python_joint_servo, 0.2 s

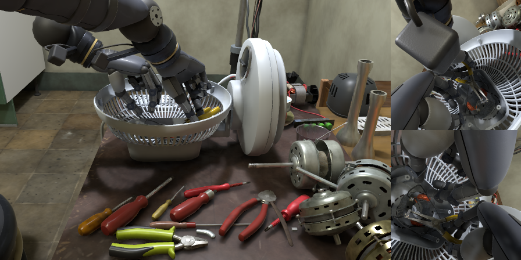R joints 95 7 -116 64 91 -35 -29, 687 22 86, 45 -27 -85, 20 96 -20, 11, tips 15 33 125, 25 59 126, 7 59 125, -10 43 56, -22 42 51. L joints 76 29 -96 109 -161 82 -86, 584 63 87, 31 3 -95, -95 -6 -31, 12, tips 15 -34 125, 24 -60 125, 7 -60 125, -10 -40 66, -21 -40 59. Torso joints 351. Camera 666 -646 396, 3 89 -45, 100 -2 2
right.servo_j([1.659, 0.123, -2.025, 1.110, 1.591, -0.612, -0.502])
right.gripper.move(0.011)
right.move_thumb(0.015, 0.033, 0.125)
right.move_index(0.025, 0.059, 0.126)
right.move_middle(0.007, 0.059, 0.125)
right.move_ring(-0.010, 0.043, 0.056)
right.move_little(-0.022, 0.042, 0.051)
left.servo_j([1.335, 0.498, -1.679, 1.896, -2.813, 1.438, -1.505])
left.gripper.move(0.012)
left.move_thumb(0.015, -0.034, 0.125)
left.move_index(0.024, -0.060, 0.125)
left.move_middle(0.007, -0.060, 0.125)
left.move_ring(-0.010, -0.040, 0.066)
left.move_little(-0.021, -0.040, 0.059)
torso.move(0.351)

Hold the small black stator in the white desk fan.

right.servo_j([1.659, 0.123, -2.024, 1.109, 1.591, -0.613, -0.502])
right.gripper.move(0.018)
right.move_thumb(0.015, 0.029, 0.125)
right.move_index(0.025, 0.065, 0.126)
right.move_middle(0.007, 0.064, 0.125)
right.move_ring(-0.010, 0.042, 0.058)
right.move_little(-0.022, 0.041, 0.052)
left.gripper.move(0.011)
left.move_index(0.023, -0.061, 0.125)
